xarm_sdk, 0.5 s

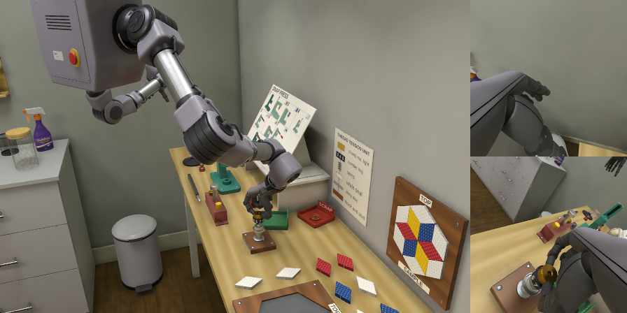R 229 -402 101, -1 0 -100, 20 98 0, 11, tips 14 27 108, 22 63 109, 5 43 69, -11 40 61, -27 38 55. L 545 418 300, 38 5 -92, 2 -100 -5, 96, tips 15 12 123, 26 -105 124, 5 -106 125, -16 -106 122, -40 -102 103. Camera -637 -1060 779, 70 60 -40, 64 -77 -4
right.set_servo_cartesian([228.5, -402.0, 101.4, -179.8, -0.4, 168.3])
right.set_gripper_position(96)
right.move_thumb(14.0, 27.2, 108.4)
right.move_index(22.3, 62.7, 109.2)
right.move_middle(5.0, 43.4, 69.3)
right.move_ring(-11.4, 39.9, 61.1)
right.move_little(-27.1, 37.6, 55.3)
left.set_servo_cartesian([545.5, 417.5, 300.2, -176.8, -22.3, -0.3])
left.set_gripper_position(850)
left.move_thumb(15.0, 12.0, 123.1)
left.move_index(25.9, -105.4, 124.4)
left.move_middle(5.0, -106.2, 125.3)
left.move_ring(-16.1, -106.4, 121.7)
left.move_little(-39.7, -102.0, 103.2)

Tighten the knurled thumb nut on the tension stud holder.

right.set_servo_cartesian([228.2, -405.8, 101.4, -179.8, -0.1, 113.4])
right.set_gripper_position(0)
right.move_thumb(18.4, 47.4, 98.9)
right.move_index(20.3, 42.6, 97.2)
right.move_middle(5.0, 43.5, 64.0)
right.move_ring(-11.5, 41.1, 56.7)
right.move_little(-27.2, 39.0, 51.8)
left.set_servo_cartesian([545.7, 418.0, 300.7, -176.7, -22.4, -0.3])
